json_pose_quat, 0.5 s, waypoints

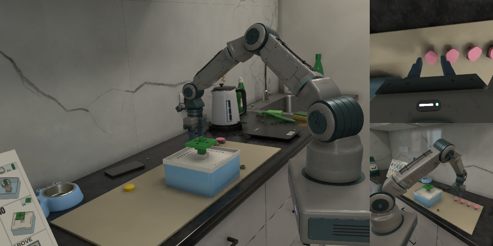R 515 -387 60, -1 0 -100, -44 -90 0, 46. Base. Camera 260 975 506, 21 -95 -25, -98 -20 -7
{"arm": {"position": [0.515, -0.387, 0.060], "rotation": [0.001, -0.975, 0.223, 0.004], "gripper": 0.046}, "base": [0.000, 0.000, 0.000]}

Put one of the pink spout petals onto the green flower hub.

{"arm": {"position": [0.515, -0.387, 0.044], "rotation": [0.001, -0.977, 0.215, 0.003]}}
